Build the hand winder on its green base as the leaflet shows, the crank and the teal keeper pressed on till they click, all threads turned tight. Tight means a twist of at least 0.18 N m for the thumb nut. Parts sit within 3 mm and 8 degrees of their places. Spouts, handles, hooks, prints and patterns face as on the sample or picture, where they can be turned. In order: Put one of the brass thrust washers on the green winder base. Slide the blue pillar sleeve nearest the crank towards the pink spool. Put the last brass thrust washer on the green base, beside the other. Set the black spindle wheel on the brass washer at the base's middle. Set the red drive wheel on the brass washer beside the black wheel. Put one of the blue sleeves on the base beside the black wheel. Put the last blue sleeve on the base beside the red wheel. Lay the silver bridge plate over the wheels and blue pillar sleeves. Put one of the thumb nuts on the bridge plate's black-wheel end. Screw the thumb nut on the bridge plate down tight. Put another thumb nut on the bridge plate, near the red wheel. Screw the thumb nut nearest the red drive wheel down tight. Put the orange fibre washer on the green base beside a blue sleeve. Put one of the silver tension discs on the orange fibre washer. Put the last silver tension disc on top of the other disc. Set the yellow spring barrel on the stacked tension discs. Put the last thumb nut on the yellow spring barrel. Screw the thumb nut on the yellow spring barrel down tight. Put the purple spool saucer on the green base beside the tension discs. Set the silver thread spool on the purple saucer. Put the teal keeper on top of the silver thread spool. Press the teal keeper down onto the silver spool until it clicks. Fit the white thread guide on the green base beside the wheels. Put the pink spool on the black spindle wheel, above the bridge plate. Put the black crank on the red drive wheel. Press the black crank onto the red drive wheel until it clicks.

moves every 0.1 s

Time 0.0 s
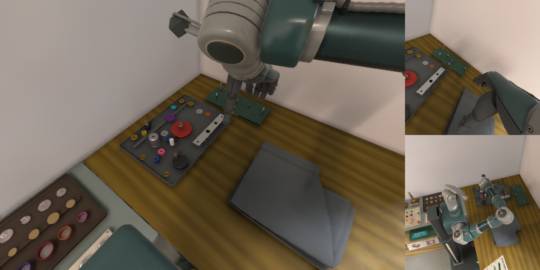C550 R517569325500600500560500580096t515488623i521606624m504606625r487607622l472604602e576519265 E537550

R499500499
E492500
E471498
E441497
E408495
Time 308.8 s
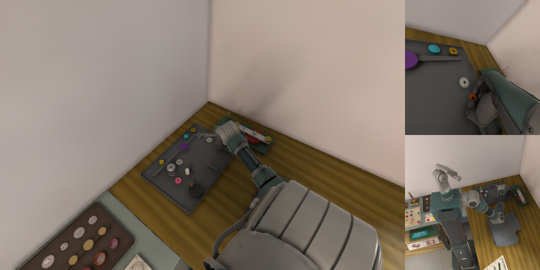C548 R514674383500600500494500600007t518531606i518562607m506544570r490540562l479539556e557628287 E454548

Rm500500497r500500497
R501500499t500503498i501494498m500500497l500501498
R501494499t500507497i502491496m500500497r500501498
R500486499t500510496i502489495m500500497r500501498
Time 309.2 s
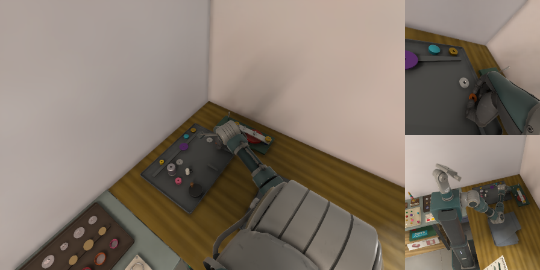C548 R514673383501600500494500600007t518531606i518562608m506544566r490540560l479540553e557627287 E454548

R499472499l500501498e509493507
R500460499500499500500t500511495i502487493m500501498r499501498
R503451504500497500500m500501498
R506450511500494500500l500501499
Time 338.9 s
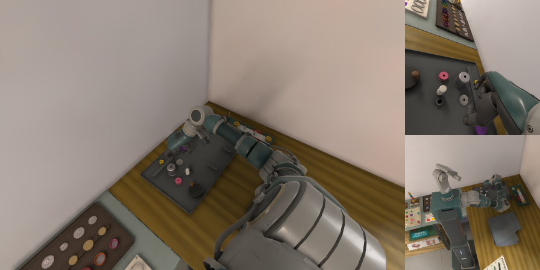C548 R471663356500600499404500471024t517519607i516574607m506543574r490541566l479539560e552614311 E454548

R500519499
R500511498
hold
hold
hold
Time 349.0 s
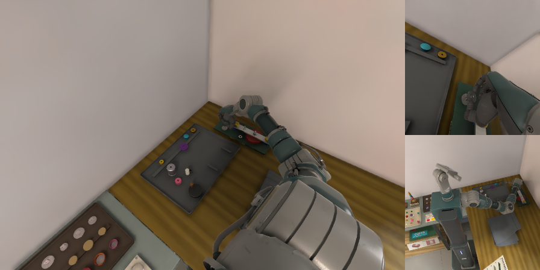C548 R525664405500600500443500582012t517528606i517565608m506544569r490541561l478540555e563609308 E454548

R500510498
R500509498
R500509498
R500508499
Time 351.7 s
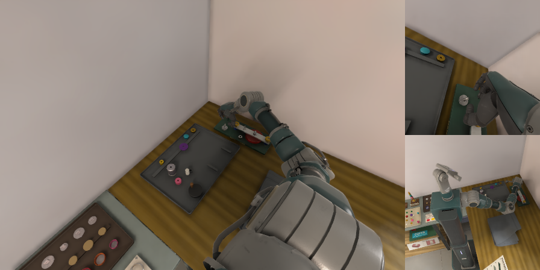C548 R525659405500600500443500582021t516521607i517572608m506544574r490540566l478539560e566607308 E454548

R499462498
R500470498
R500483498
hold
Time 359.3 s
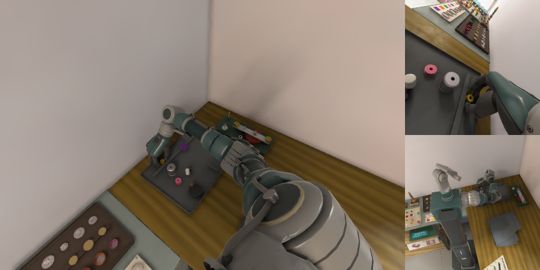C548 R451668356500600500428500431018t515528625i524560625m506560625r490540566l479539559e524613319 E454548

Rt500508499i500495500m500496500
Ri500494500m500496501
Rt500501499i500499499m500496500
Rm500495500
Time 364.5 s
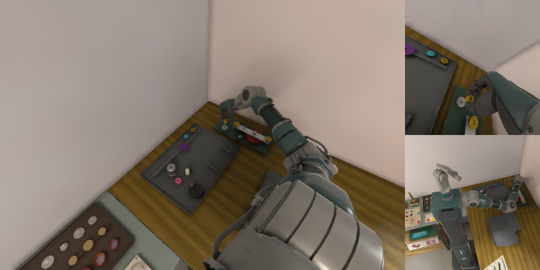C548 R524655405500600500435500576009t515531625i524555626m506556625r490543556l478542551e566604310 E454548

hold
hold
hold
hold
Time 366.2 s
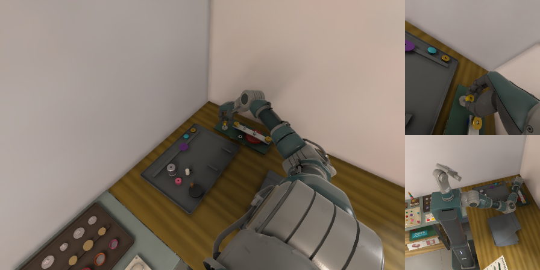C548 R524658405501600501435500576008t515532624i525555626m506556625r490543556l478542551e566606309 E454548

R500510498
R500513498
R500511499
R500507499
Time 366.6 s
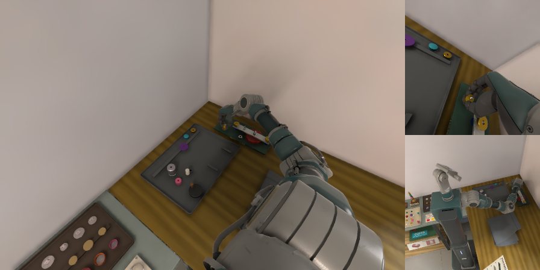C548 R524664405501600501435500576008t516532624i525555626m506556625r490543556l478542551e564608309 E454548

Rt501509498i498494498m500495498
Rt500503499i499498499m500498499
R500499498t500499500i500501500m500501500
Rt500499500i500502500m500502500
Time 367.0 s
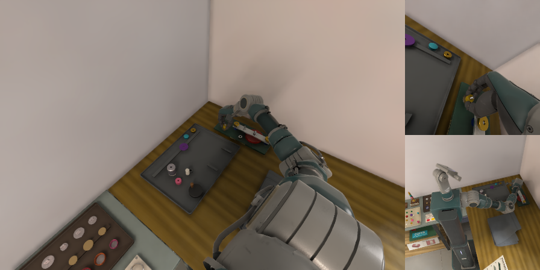C548 R524664405501600501435500576010t516531624i525556626m505556625r490543556l478542551e564608309 E454548

Rt500498500i500502500m500502500
Rt500498500i500502500m500503500
Rt500495500i500507500m500508500r500499501l500499501
Rt500494500i499510500m500509500r500499502l500500503
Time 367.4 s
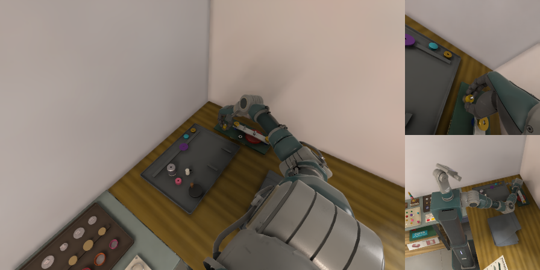C548 R524664405501600501435500576016t515529625i525560626m505560625r490543556l478542551e564608309 E454548

Rt500497500i499508500m501507500r500498506l500499504
Rt499500500i499504500r500499504l501498506
Rt500502500r500497504
Rr500498503l500499502
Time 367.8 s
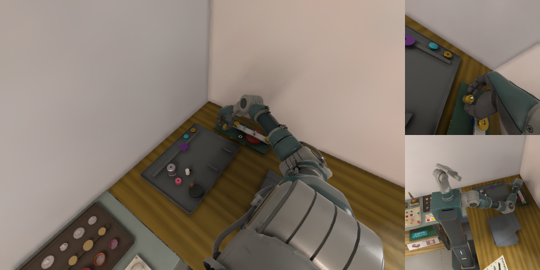C548 R524664405501600501435500576026t515526625i524567626m506567625r490541561l478540557e564608309 E454548

Rt500501500r500499503l500500502
Rr500500502
Rr500500502
R500497499r500500502
R500492499r500501501l501499501
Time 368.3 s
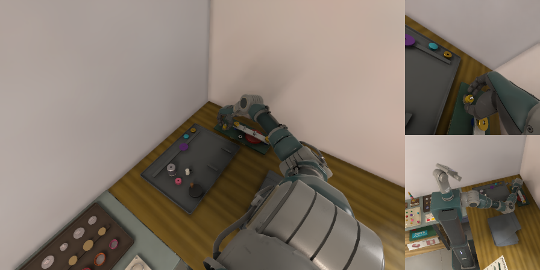C548 R524663405501600501435500576026t515527625i524567626m506567625r490539565l478540559e564608309 E454548

R500485498r500501501
R500475498
R498466497500502500500t500498500i499502500m500502500
R491463497500508501500t500494500i499506500m500506500
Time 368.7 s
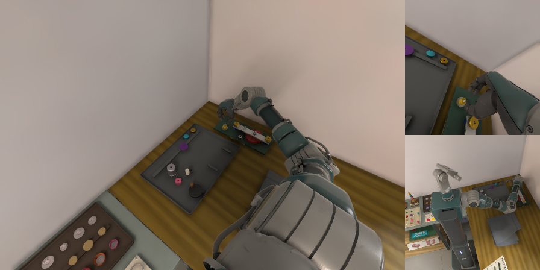C548 R523652405501600502437499577027t515526625i524568626m506568625r490540566l479539560e567605309 E454548

R484466497499513502500t500494500
R479476497499516502500i500504500
R478486497499518502500
R478494496499519503500
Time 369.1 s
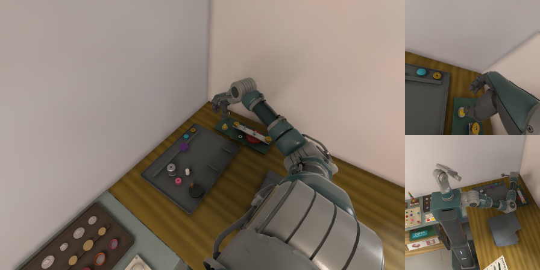C548 R515644404498600500457499590037t515521625i523573626m506573625r490540566l479539560e566604310 E454548

R479497497500519503500
R479499496500518503500
R479499497500518503500
R479500497500518502500
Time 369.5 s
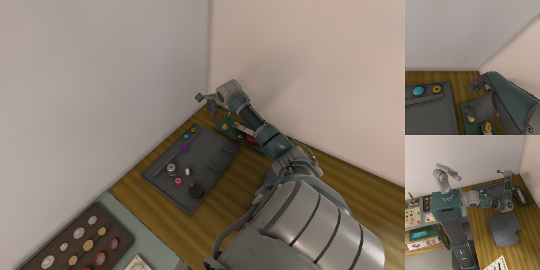C548 R506643404494600501483498598037t515521625i523573626m506573625r490540566l479539560e560609311 E454548

R479501497500519502500
R478501497500519502500
R478502497501518503500
R479503496501518503500
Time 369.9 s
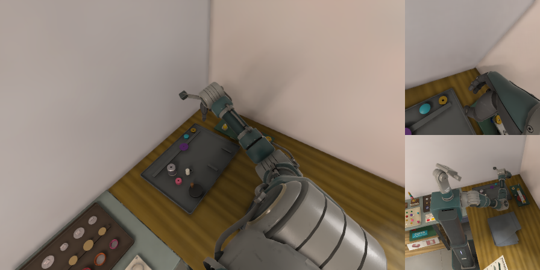C548 R497644403492600504509497600037t515521625i523573626m506573625r490540566l479539560e549615311 E454548

R480504496501518502500
R480506497501518502500
R480507497501517502500
R482509497501515501500
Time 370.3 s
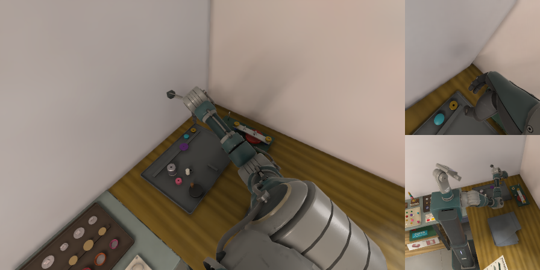C548 R489647402490599507532497595037t515521625i523573626m506573625r490540566l479539560e537619311 E454548

R486510497501512501500
R491512498501508501500
R494515498500505501500
R497520499500503500500
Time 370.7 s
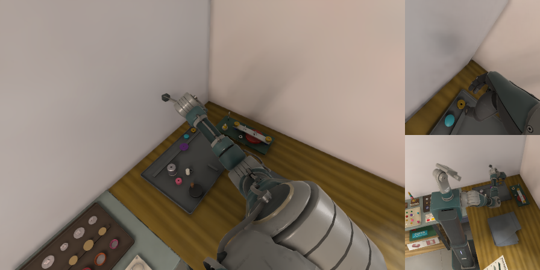C548 R484653402490599509545496589037t515521625i523573626m506573625r490540566l479539560e530621311 E454548

R499524499
R500524499
R500519498
R500510498
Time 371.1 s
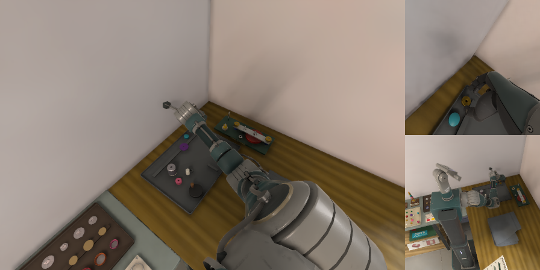C548 R484662402490599509545496589037t515521625i523573626m506573625r490540566l479539560e529622309 E454548

hold
hold
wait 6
R501505499
R501510499
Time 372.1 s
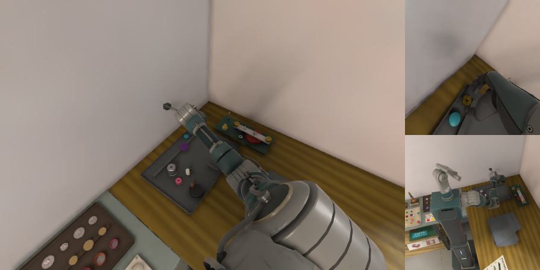C548 R485664402490599509545496589037t515521625i523573626m506573625r490540566l479539560e529623308 E454548

R501511499
R500509499
R500507498
R500506498
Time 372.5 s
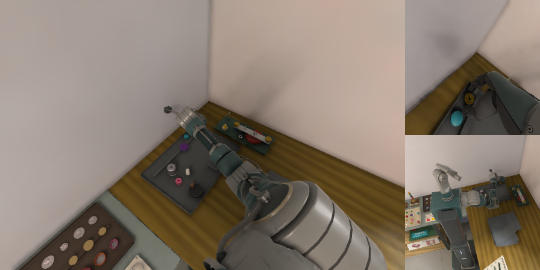C548 R485668402490599509545496589037t515521625i523573626m506573625r490540566l479539560e528623308 E454548

hold
hold
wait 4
R500500499t500504500i500496500m500497500
Rt500506500i500494500m500495500
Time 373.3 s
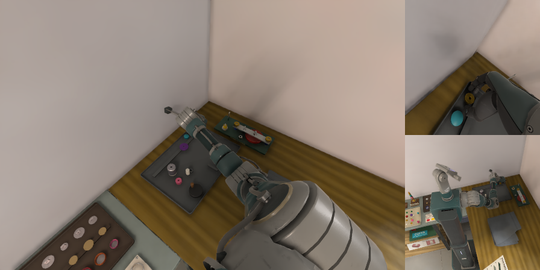C548 R485668402490599509545496589037t515521625i523573626m506573625r490540566l479539560e528623308 E454548

Ri500494500m500495500
Rt500507500i500494500m500495500
Rt500506500i500494500m500495500
R500500499t500506500i500494500m500495500
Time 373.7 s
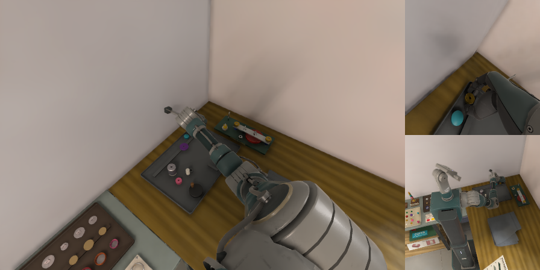C548 R485668402490599509545496589026t515524625i524565626m506566625r490540566l479539560e528623308 E454548

Rt500508500i500493500m500495500
Rt500503499i500498499m500495500
Ri500499499m500495500
Rt501508498i500495499m500499499
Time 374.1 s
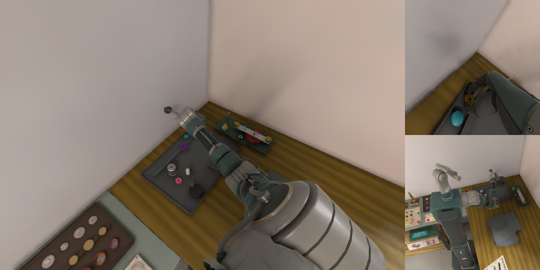C548 R485668402490599509545496589022t514525625i524562626m506561626r490540566l479539560e528623308 E454548

Rt501514497i499493498m500498498r500500499l500501499
Rt502519496i499491498m500496498r500500497l500500497
Rt502520495i498491497m499494497l501500497
Rr500500497l501500497
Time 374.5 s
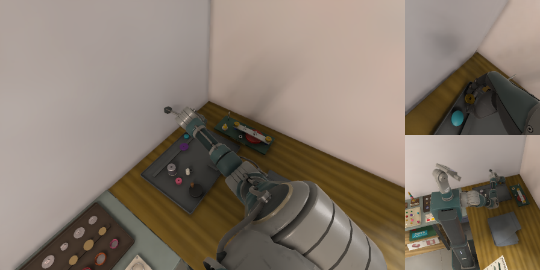C548 R485668402490599509545496589019t515527625i525561626m506562625r490540564l479539558e528623308 E454548

Ri498490497r500500497l501500497
Rm500494498
Rr500500497l500500498
R500498498r500500497l500500498
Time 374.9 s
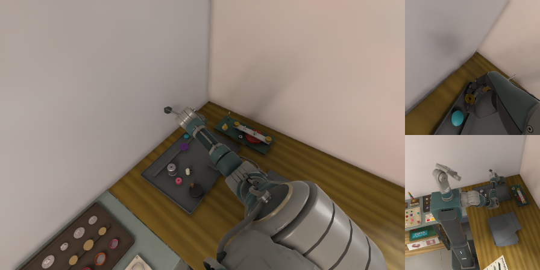C548 R485668402490599509545496589019t515527625i524561626m506561625r491540561l479539555e528623308 E454548

R500493498
R500484499r499501498l500501498
R500470499
R501460498501499500500
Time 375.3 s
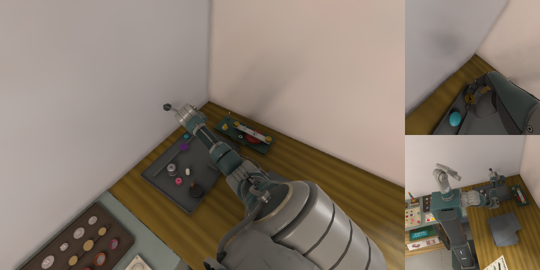C548 R485664402490599509545496589019t515527625i525561626m506562625r490540558l479540553e529623308 E454548

R506456498500493500500t501517496r500501499l500501499e515491509
R511459499500487500500e524489509
R515470500500483500500e529489506
R516481500500481500500r500501499l500501499
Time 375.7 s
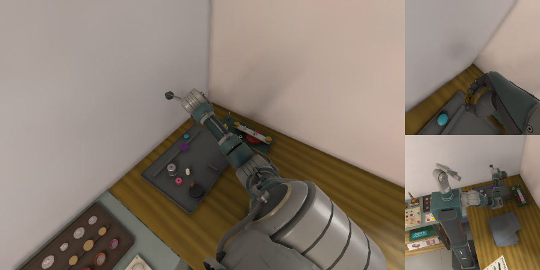C548 R488646402489599508531496595019t514527625i525561626m506562625r490541557l478541552e537619311 E454548

R516489500500480500500
R516492500500480500500
R516496500500480500500t502517495r499502499
R516497500501480500500
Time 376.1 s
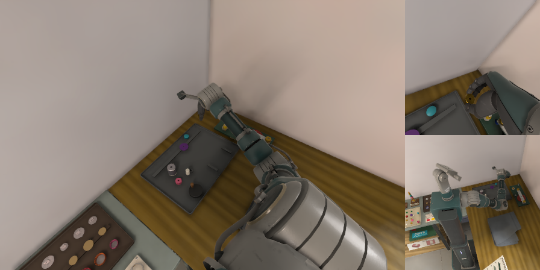C548 R495644402487599504502496600019t514527625i525561626m506562625r490542556l478542551e549615311 E454548

R516498500501481500500
R516498500500481500500
R516499500500480500500
R516499501500480500500
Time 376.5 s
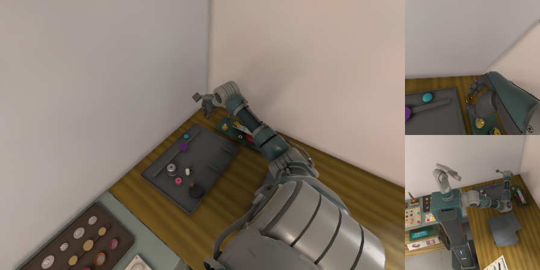C548 R501643403487599501477496597019t514528625i525561626m506562625r490543556l478542551e559610310 E454548

R516499500500480500500
R516499500500481500500
R516500500500481500500
R516500500500480500500
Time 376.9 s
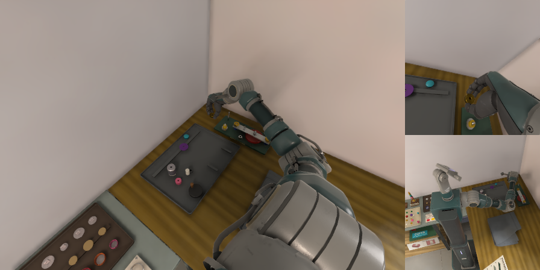C548 R508644403487599497451496587019t514528625i525561626m506562625r489543556l478542551e564605312 E454548

R516500500501480500500
R516500500501480500500
R516501500500480500500
R516501500500480500500
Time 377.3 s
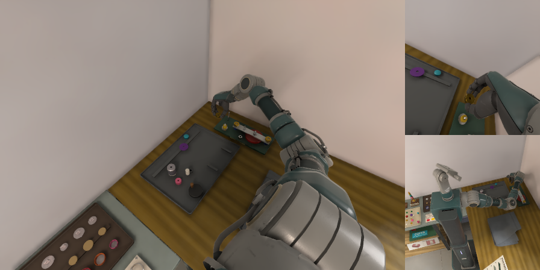C548 R514644404488599494428496569019t514528625i525561626m506562625r489543556l478542551e564601315 E454548

R516503499500481500500
R515503499501481499500
R513504499501483499500t503517496i498489497
R511505500500487499500
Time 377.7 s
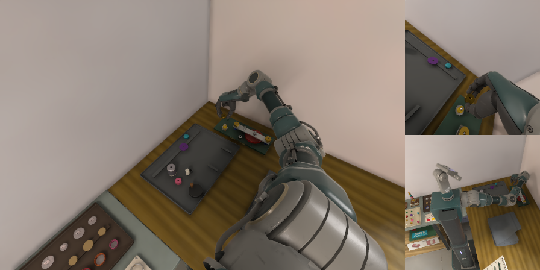C548 R521646404491599491411496544019t514528625i525561626m506562625r489543556l478542551e559597320 E454548

R508509499500491500500
R505512498500494500500
R502516497
R501516498500499499500
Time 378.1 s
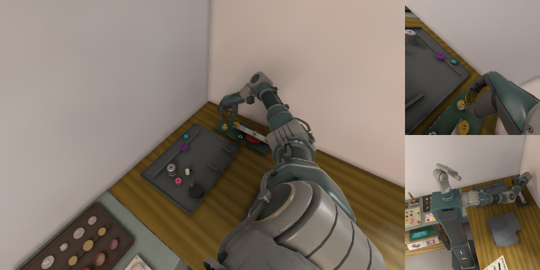C548 R524650405491599489407496536019t515527625i525561626m506561625r489543556l478542551e555596323 E454548

R500511498
hold
hold
hold
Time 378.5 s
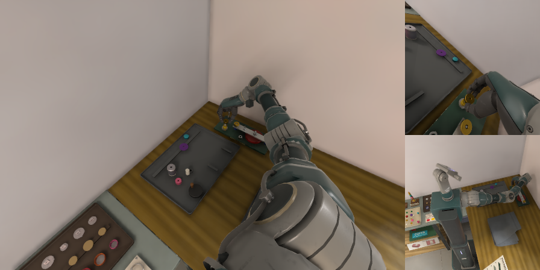C548 R524655405492599489406496535019t515527625i525561626m506561625r489543556l478542551e553597324 E454548

hold
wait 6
R500498496
hold
hold
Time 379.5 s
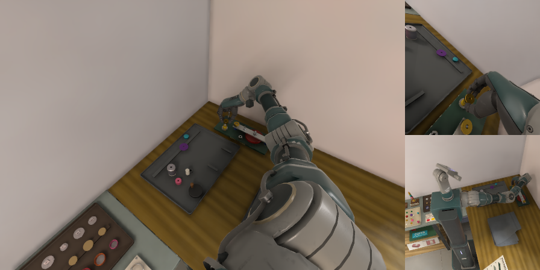C548 R524654404492599489407496535019t515527625i525561626m506561625r489543556l478542551e554597323 E454548

hold
R499503498498500500500
R498506498496500501500
R498504498
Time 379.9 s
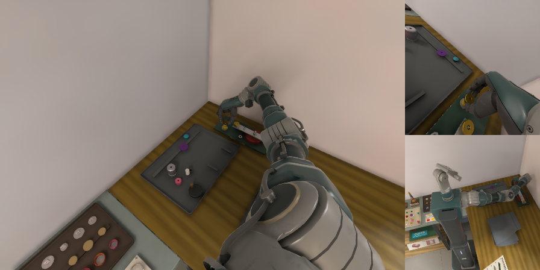C548 R523656404491599485407497535019t515527625i525561626m506561625r489543556l478542551e551596325 E454548

hold
Ri497489496
hold
R500499497
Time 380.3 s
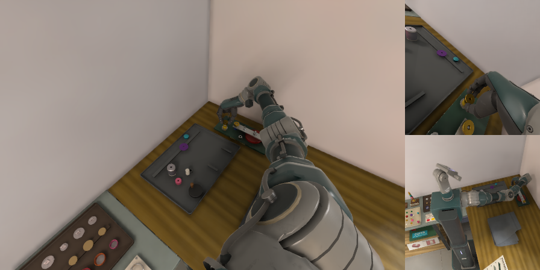C548 R523656404491599485406497535019t515527625i524561626m506561625r489543556l478542551e550595326 E454548

hold
hold
hold
R499499498
R499500499
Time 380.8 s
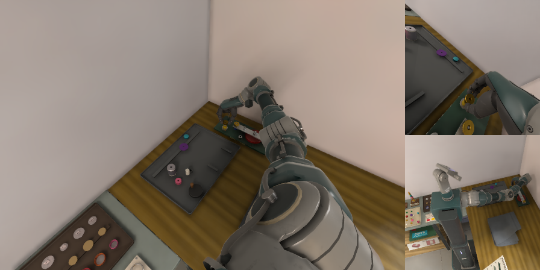C548 R523657405491599485407497535019t515527625i524561626m506561625r489543556l478542551e550595326 E454548

R499501499
R499501498
R499502497
R500502496
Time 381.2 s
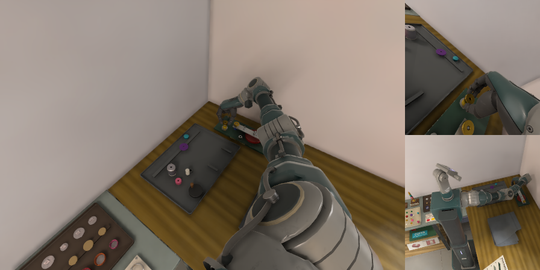C548 R523658405491599485406497535019t515527625i524561626m506561625r489543556l478542551e548595327 E454548

hold
hold
hold
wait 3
R500500497
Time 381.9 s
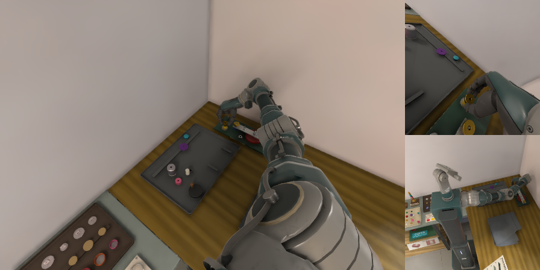C548 R523658405491599485406497535019t515527625i524561626m506561625r489543556l478542551e548595327 E454548

R500501497
R500502497t501518495m500495498
R501502497
R501502497500502500500
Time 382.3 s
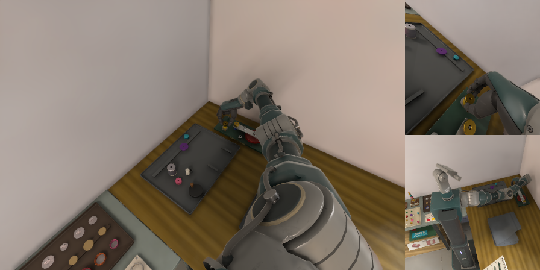C548 R524659405491599486407497535019t515527625i524561626m506561625r489543556l478542551e548594328 E454548

R501501497500504499500
R501501498500509499500
R501501498500514500500
R501501497502517498500
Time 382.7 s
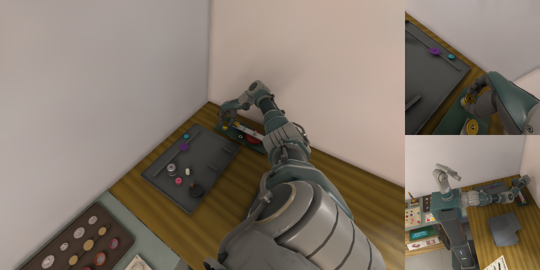C548 R524659405490599487413497549019t515527625i524561626m506561625r489543556l478542551e553598323 E454548

R500501497504518496500
R500501497505518495500
R499501497506518494500
R499501497506518493500
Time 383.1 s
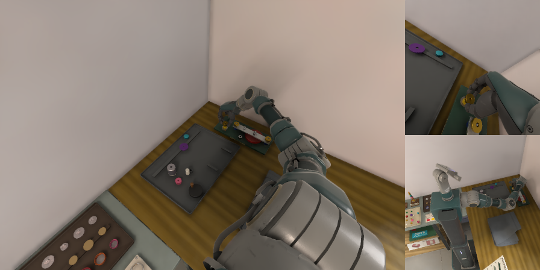C548 R524659405496600496428499569019t514527625i524561626m506561625r489543556l478542551e563603314 E454548

R498501497505519494500
R499501498502528496500e504513485
R500501498500539499500
R500501498500547500500e486524487
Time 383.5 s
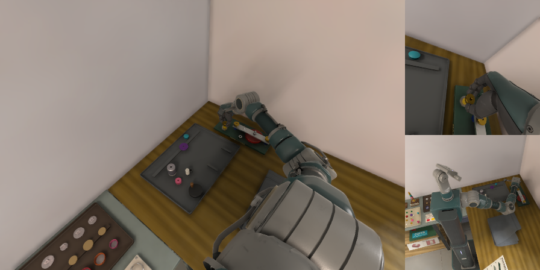C548 R524659405500600500465500594019t513527625i524561626m506562625r489543556l478542551e566607308 E454548

R501501499500550500500
R501501499500553500500
R501501499500555500500
R501501498500556500500
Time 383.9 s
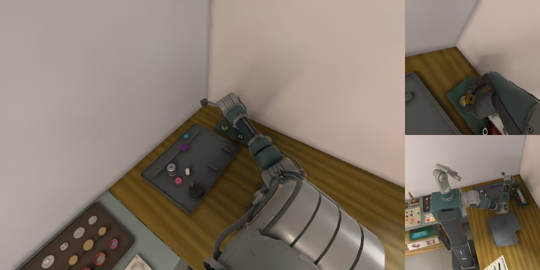C548 R524659406499600500539500592019t513527625i524560626m506562625r489543556l478542551e553617307 E454548

R501501498500556500500
R501501498499556500500
R501501498499555500500
R500500497499543499500t505518496
